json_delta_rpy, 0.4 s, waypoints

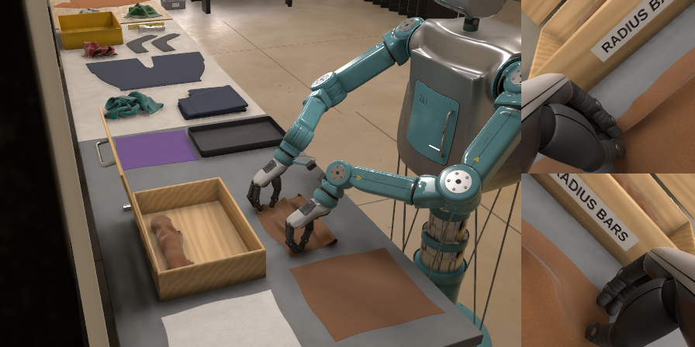R 585 -99 865, 1 0 -100, 100 4 1, 22, tips 15 29 125, 21 66 126, 4 65 125. L 573 117 864, 2 0 -100, -99 -11 -2, 0, tips 15 -40 123, 21 -55 125, 4 -53 124. Base. Camera 1075 1196 1736, -30 -82 -48, -94 34 0

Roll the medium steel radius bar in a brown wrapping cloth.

{"right": {"position": {"x": -1.4, "y": 0.1, "z": -2.9}, "rotation": {"roll": -0.1, "pitch": 0.1, "yaw": 0.0}, "grip": 0.05, "thumb": {"thumb_x": 0.8, "thumb_y": 11.1, "thumb_z": -2.9}, "index": {"index_x": 0.0, "index_y": -8.5, "index_z": -2.1}, "middle": {"middle_x": 0.0, "middle_y": -3.7, "middle_z": -1.0}}, "left": {"position": {"x": 0.1, "y": 0.7, "z": -2.1}, "rotation": {"roll": 0.1, "pitch": 0.1, "yaw": 0.0}, "thumb": {"thumb_x": 1.3, "thumb_y": -15.0, "thumb_z": -6.0}, "index": {"index_x": -0.6, "index_y": 9.9, "index_z": -3.9}, "middle": {"middle_x": 0.2, "middle_y": 2.7, "middle_z": -1.2}}, "base": {"forward": 0.0, "left": 0.1, "turn_left": 0.0}}
